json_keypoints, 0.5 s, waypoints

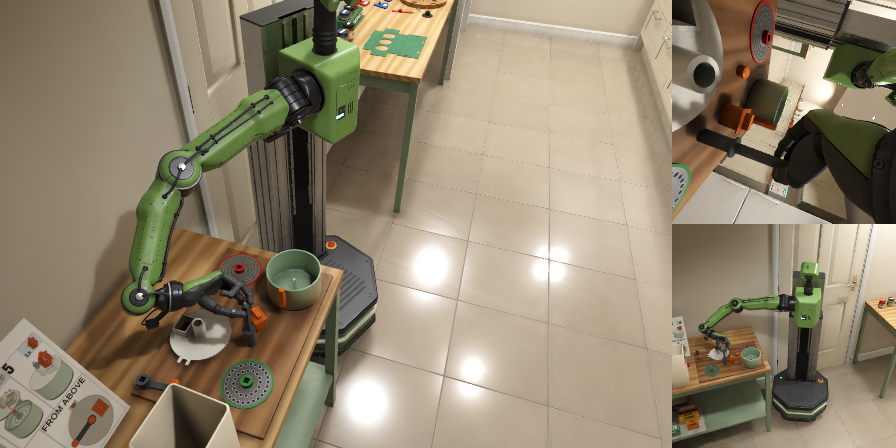R 329 -561 147, 86 37 -34, -40 92 0, 13, tips 16 30 125, 24 57 126, 6 60 125, -10 40 66. Base. Camera 909 -926 1035, -47 55 -69, 74 67 2
{"arm": {"points": [225.0, -605.9, 187.1, 335.4, -576.5, 146.6, 322.2, -545.8, 146.7], "thumb": [15.5, 30.2, 124.6], "index": [23.8, 57.2, 125.8], "middle": [5.9, 60.1, 125.3], "ring": [-9.8, 39.9, 65.6]}, "base": [0.0, 0.0, 0.000]}

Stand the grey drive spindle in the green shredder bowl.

{"arm": {"points": [225.2, -606.1, 187.0, 332.8, -570.4, 146.6, 324.9, -552.0, 146.7], "thumb": [14.9, 35.1, 123.5], "index": [23.8, 51.6, 125.0], "middle": [5.9, 53.1, 125.2], "ring": [-9.7, 39.9, 66.0]}}
